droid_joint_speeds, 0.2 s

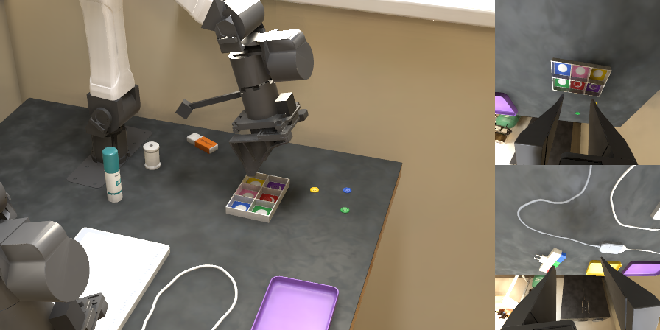R joints -1 -9 112 55 85 -20, 341 -307 125, 36 8 -93, -32 95 -5, 75. L joints 5 -1 116 48 91 4, 351 276 73, 30 -1 -96, 1 100 0, 45. Camera 763 -764 820, -31 77 -56, 93 38 0

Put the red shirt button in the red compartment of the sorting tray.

[0.00, 0.00, 0.00, 0.00, 0.00, 0.00, 0.00, 0.05, -0.76, 0.46, -0.27, 0.08, 0.04, 0.00]
